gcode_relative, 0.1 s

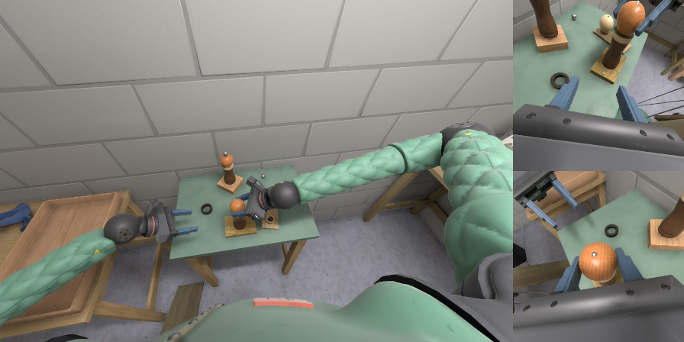R 496 6 166, 27 74 -62, 94 -34 0, 56. L 479 178 141, 28 -77 -57, -94 -34 0, 65. Head -9 49. Camera 137 -10 789, 64 -10 -76, -15 -99 0

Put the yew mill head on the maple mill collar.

T1 G91 G1 X0.0 Y0.0 Z0.0 A0.0 B0.0 C0.0 S45.8
